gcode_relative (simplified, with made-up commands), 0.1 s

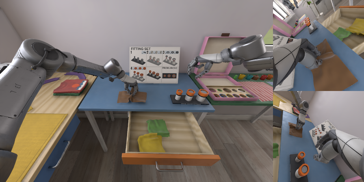R 664 -335 967, 16 19 -97, 63 74 24, 26, tips 15 30 134, 25 72 135, 7 72 135, -10 44 71. L 702 36 790, 0 -2 -100, 3 100 -2, 0, tips 18 -45 132, 25 -61 134, 7 -60 134, -11 -47 61. Base. Head 0 38. Camera 142 -1 1255, 78 0 -62, 0 -100 0

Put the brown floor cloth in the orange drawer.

T1 G91 G1 X0.0 Y0.0 Z0.0 A0.0 B0.0 C0.0 S25.6
T2 G91 G1 X-0.4 Y0.1 Z8.3 A0.3 B0.0 C0.0 S0.3
